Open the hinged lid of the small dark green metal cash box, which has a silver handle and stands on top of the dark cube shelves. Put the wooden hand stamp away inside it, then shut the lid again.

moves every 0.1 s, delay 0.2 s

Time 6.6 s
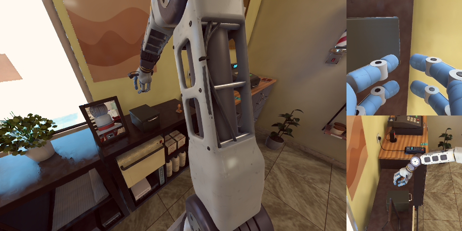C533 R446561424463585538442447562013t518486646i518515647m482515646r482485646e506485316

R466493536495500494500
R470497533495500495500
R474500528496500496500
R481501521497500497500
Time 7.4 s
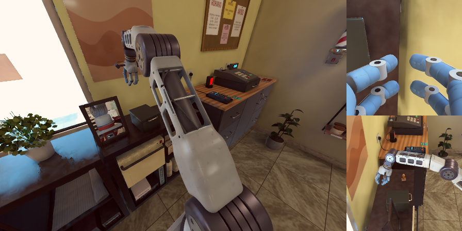C533 R428559443475593527436463568014t518485646i518515647m482515646r482485646e488511343

hold
hold
R503501497t500497500i500504500m500504500r500496500
R506503493t500493500i500507500m500507500r500493500
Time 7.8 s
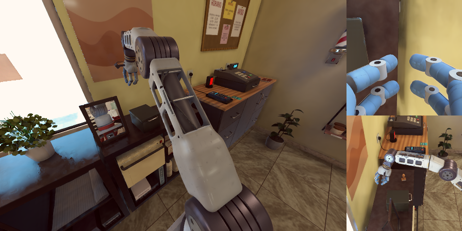C533 R427559443474593527436462567014t518485646i518515647m482515646r482485646e488512344

R511504487501500501500t500492500i500508500m500508501r500492500
R515507482502500502500t500495500
R522509475503500503500
R526512469503500503500m500501500
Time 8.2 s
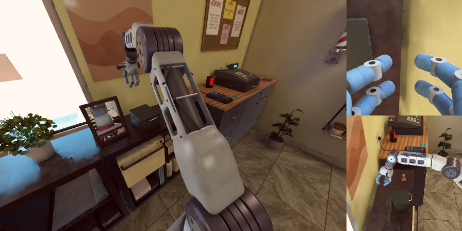C533 R431561439473592529437461567029t518477647i518522647m482523647r482478646e492504338

R530515464503500503500
R532517461504500504500
R534519460504500504500
R535521459504500504500
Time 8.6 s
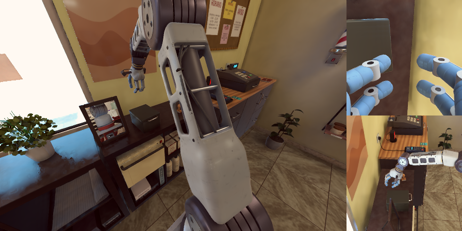C533 R442566426468589533439454565030t518477647i518523647m482523647r482477646e502489322

R535524459505500504500
R534524459505500505500
R533525462505500506500
R530526465505500506500
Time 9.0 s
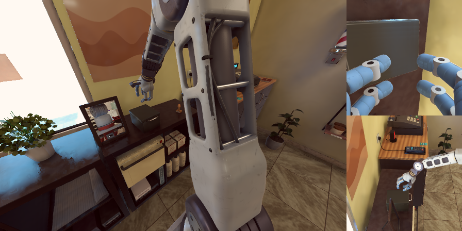C533 R456575410463584540442445561030t518477647i518523647m482523647r482477646e512480307

R526524470505500505500
R521522476505500504500
R517520482505500504500
R515519484505500504500
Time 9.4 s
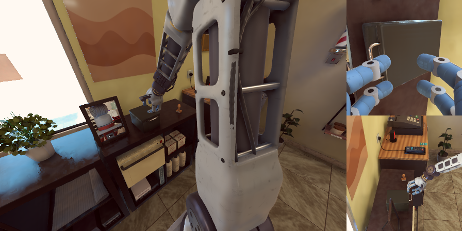C533 R466583399457578545447438557030t518477647i518523647m482523647r482477646e516477300

R513519487505500505500
R511519489505500505500
R509518493504500504500
R506514495504500503500
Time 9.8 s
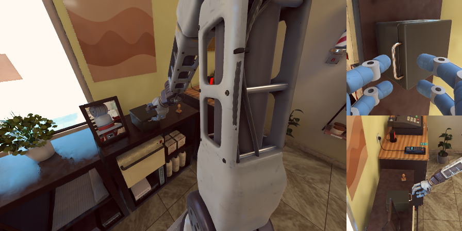C533 R472592392452571551451430553030t518477646i518523647m482523647r482477646e519477299

R504509498
hold
hold
hold
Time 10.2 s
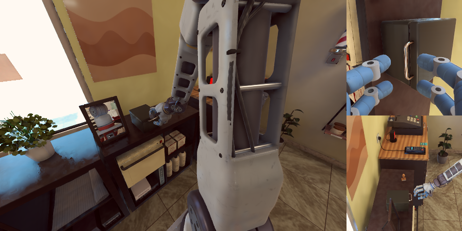C533 R474596391450568553453427550030t518477647i518523647m482523647r482477646e519478302

R497504504502500502500
R494507509504500503500
R492511513505500504500
R491511514505500505500
R491513515505500505500
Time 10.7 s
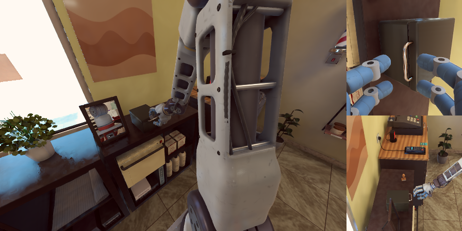C533 R473598393448565555455424548030t518477646i518523647m482523647r482477646e517480308

R491512515505500504500
R490509513504500503500
R491506511503501503500
R492503509
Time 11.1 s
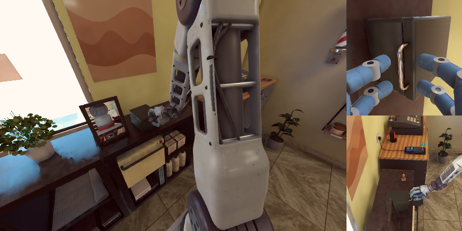C533 R469602398445559559460419543030t518477647i518523647m482523647r482477646e515483316

R493502508
R495497505
R498494502
R500491500
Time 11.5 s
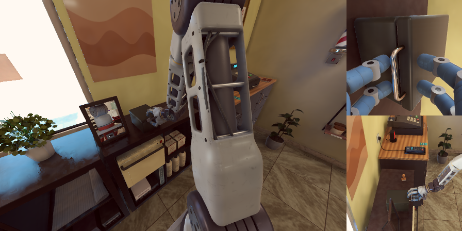C533 R465604402444556561462417541030t518477647i518523647m482523647r482477646e513486320

R500491500
R500490500
R500492500
hold
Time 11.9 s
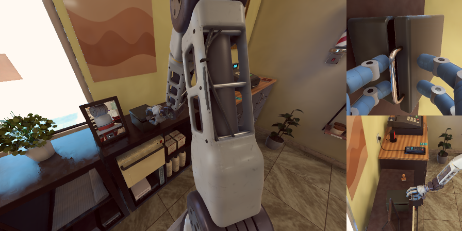C533 R465600403444556561462417541031t518476647i518523647m482523647r482476647e514484317

R500498500
hold
hold
R500494500i500496500m500496500r500503500
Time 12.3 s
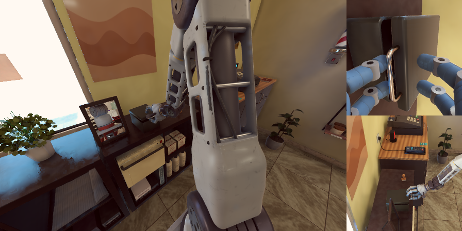C533 R465599403444556561462417541031t518476647i518523647m482523647r482476647e514484316

R500487500499500499500i500495500m500495500r500505500
R498476502i500495500m500495500
R496468504498499498500i500495500m500494500r500499500
R492465507496499496500t500505498i500493497m500493497r500508497
R491466509494500495500t500516495i500479491m500479491r500522491
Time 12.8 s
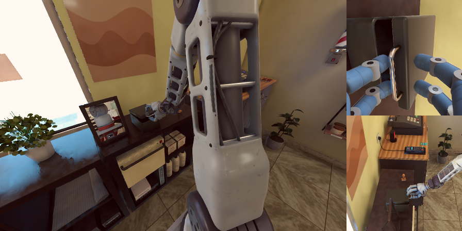C533 R465594403444557561461418542027t518476647i518519647m482519647r482479647e515482312

R490470511494500495500t500524490i500469483m500470483r500535483
R490473511494500495500t500521490i500473483m500473483r500530483
R489477512495500495500t500513493i500479487m500478486r500526485
R489478512495500495500t500510495i500484491m500483491r500522488
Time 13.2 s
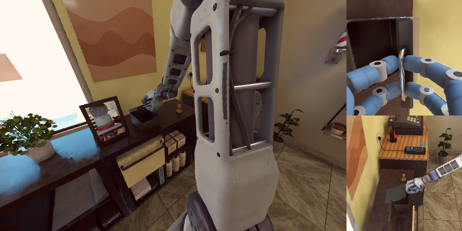C533 R462580406447564556457423547000t518489643i518505642m482506642r482490643e516478304

R488479513495500495500t500511496i500485493m500483492r500519490
R485478516494500495500t500510497i500487495m500485494r500518492
R481477521493500494500t500496502i500504503m500503503r500500501
R477477526492500493500t500503499i500496499m500495498r500509496
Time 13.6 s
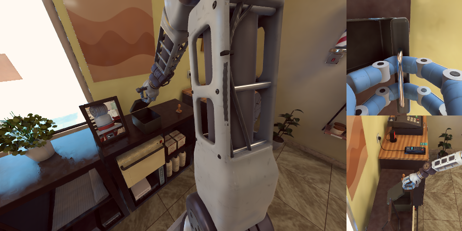C533 R457572411452571552451429552000t518491642i518501640m482503640r482493642e515478303

R473478531492501492500t500503499i500496498m500496498r500508496
R470479535492501492500t500502500i500498500m500498500r500505498
R467483537492501492500t500499501i500501501m500501501r500502500
R467487537492500492500t500498501i500503502m500504502r500500501
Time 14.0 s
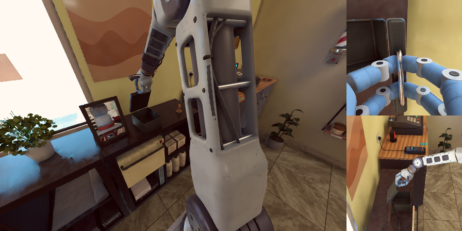C533 R446562423460581543445442559000t518490644i518502642m482502642r482493643e506485316

R467492535493500493500t500497501i500504502m500505502r500499501
R471495532494500494500t500497501i500504502m500505502r500499500
R476498526495500495500i500504502
R482499520496500496500i500503501m500503501r500501499
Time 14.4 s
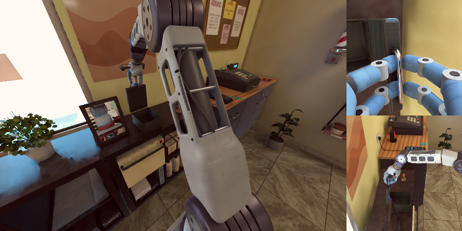C533 R435558435468589534440454565002t518487645i518505644m482505644r482490646e497496330

R488499513498500497500t500499500
R492499508i500502500m500502501r500502499
R496498504500500500500
Ri500499500m500499500r500505498
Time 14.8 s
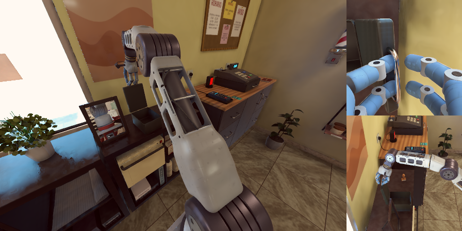C533 R427559443474593527437462568009t518484646i518509646m482509645r482486647e488512344

R500499500t500503499i500497499m500497499r500507497
Rt500504499r500508497
R500500500t500503499r500507497
R502500498t500501500i500501500m500501500r500502499
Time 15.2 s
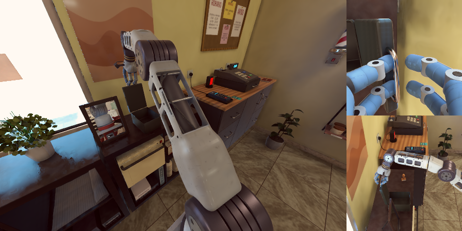C533 R426559445474593527437462568009t518483646i518509645m482509646r482485647e487514345

R504501496t500498501i500502501r500498501
R504500495m500502501r500497501
R503500497t500497500i500502500m500502500r500497500
R503496497i500502500m500503500
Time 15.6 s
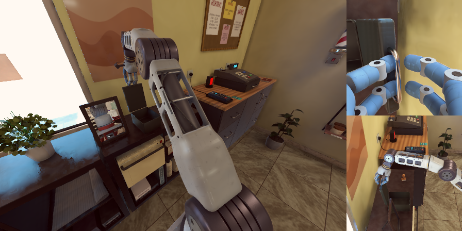C533 R427559444474593528437462568008t518484646i518508645m482509645r482486647e488511344

R506490495t500495500i500503500m500503500r500497500
R514483493500501500500t500493500i500508501m500508501r500493500
R524480493499503502500t500491500i500514501m500513501r500491500
R537487495499506504500t500489501i500516501m500516501r500489500
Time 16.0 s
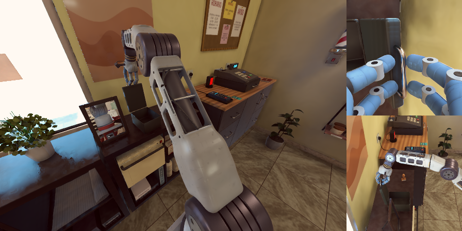C533 R429556442474593528437462568015t518480646i518511645m482512645r482483647e490508341

R549501500498508506500i500513500m500512500
R554515503498510507500t500496500m500507500
R554523507498510507500t500501500
R551528508498510507500m500502500
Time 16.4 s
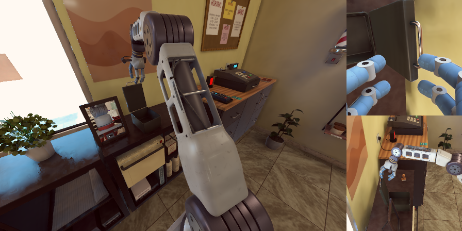C533 R445553441471591528446460574043t518469647i518528646m482528646r482472647e501499336

R550532511498510507500
R548534511498509506500
R547535511498509506500
R546536511498509506500
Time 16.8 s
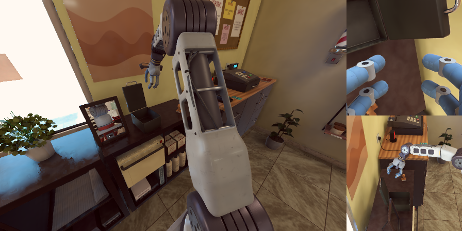C533 R463563444466589530459457581043t518470647i518530646m482530646r482471647e509496335

R545536512498510507500
R544537512498510507500
R545537512498510506500
R545537512498509506500
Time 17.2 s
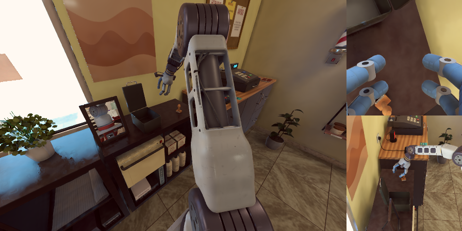C533 R484579449462587533476457587043t518470647i518530646m482530646r482471647e520499340

R545536512498509507500
R542535511498509507500
R538532510498509506500
R530525508499507504500
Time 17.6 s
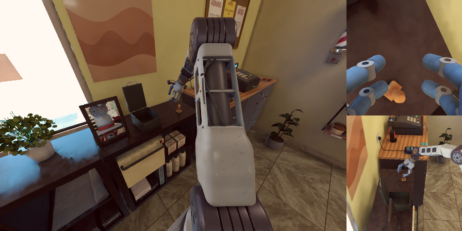C533 R500592454459584535489458590043t518470647i518530646m482530646r482471647e526503345

R523518506500505503500
R513510503
hold
R500501500
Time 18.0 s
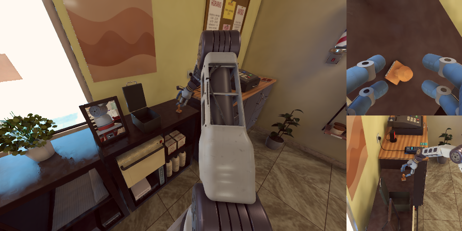C533 R512603457457582537501459591043t518470647i518530646m482530646r482471647e533509350

R500500500
hold
R499501501
R496506503
R492511506
